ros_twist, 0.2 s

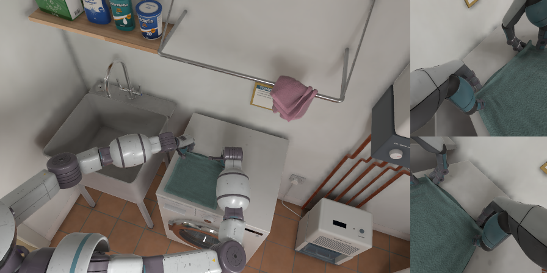R 661 -636 883, -17 2 -98, 98 -7 -17, 29, tips 21 33 153, 30 81 155, 6 83 155. L 729 -427 888, -1 0 -100, -83 55 1, 31, tips 21 -33 153, 30 -84 155, 6 -84 154. Camera -98 -508 2265, 56 -1 -83, 3 -100 4

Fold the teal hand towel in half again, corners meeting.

right_twist: {linear: {x: 0.000, y: 0.000, z: 0.000}, angular: {x: 0.00, y: 0.00, z: 0.00}}
right_gripper: {position: 0.036}
right_thumb: {thumb_x: -0.002, thumb_y: 0.008, thumb_z: -0.001}
right_index: {index_x: 0.003, index_y: -0.009, index_z: 0.002}
right_middle: {middle_x: 0.000, middle_y: 0.000, middle_z: 0.000}
left_twist: {linear: {x: 0.000, y: 0.000, z: 0.000}, angular: {x: 0.00, y: 0.00, z: 0.00}}
left_gripper: {position: 0.036}
left_thumb: {thumb_x: -0.002, thumb_y: -0.009, thumb_z: 0.000}
left_index: {index_x: -0.001, index_y: 0.010, index_z: 0.003}
left_middle: {middle_x: 0.000, middle_y: 0.007, middle_z: 0.003}
